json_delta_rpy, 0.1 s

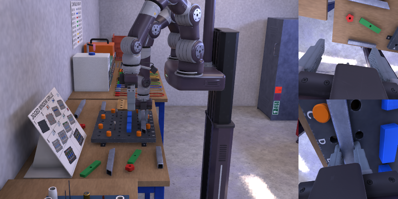R 263 -38 49, 0 0 -100, 100 0 0, 25. L 323 434 301, 0 0 -100, 0 -100 0, 94. Base. Camera 309 1671 692, -4 -96 -29, -100 4 2

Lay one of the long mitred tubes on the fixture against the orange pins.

{"right": {"position": {"x": 0.3, "y": -0.2, "z": -1.3}, "grip": 0.00}}
